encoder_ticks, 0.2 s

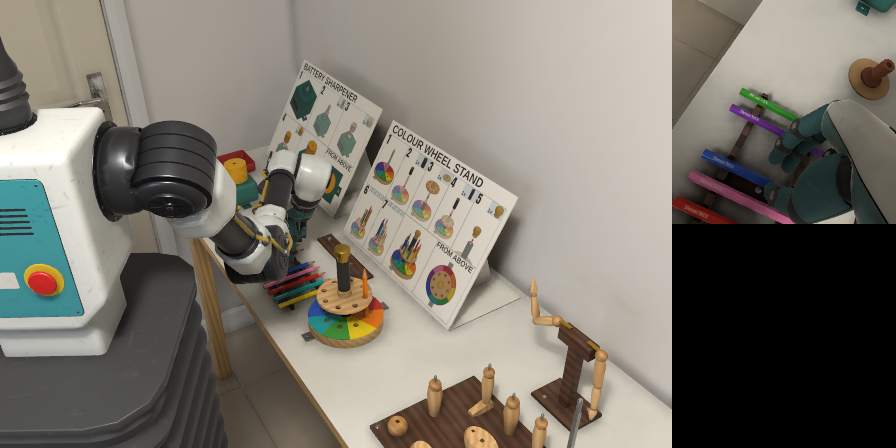R joints 30 9 67 28 -87 -27, 505 -242 846, -39 5 -92, 82 48 -32, 15, tips 15 32 124, 24 62 125, 6 62 125, -10 40 66, -22 39 59. Torso joints 451. Base. Camera -733 -423 1746, 83 5 -55, 2 -100 -5
2386,2148,2806,2361,1059,1743,15,15,32,124,24,62,125,6,62,125,-10,40,66,-22,39,59,451,0,0,2048

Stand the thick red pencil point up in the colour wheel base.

2394,2145,2783,2350,1079,1733,15,15,32,124,24,62,125,6,62,125,-10,40,66,-21,39,59,451,0,0,2048
